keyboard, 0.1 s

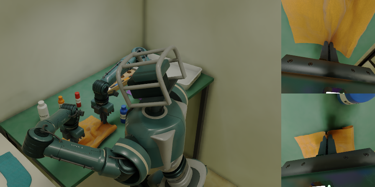R -193 1038 1183, 0 100 0, 81 0 -59, 2. L -312 1039 1012, -1 100 0, 81 1 -59, 2. Base. Camera 1073, 0 59 81, 100 1 0

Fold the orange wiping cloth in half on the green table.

R> d1 r8 s1 L> d1 r8 s1
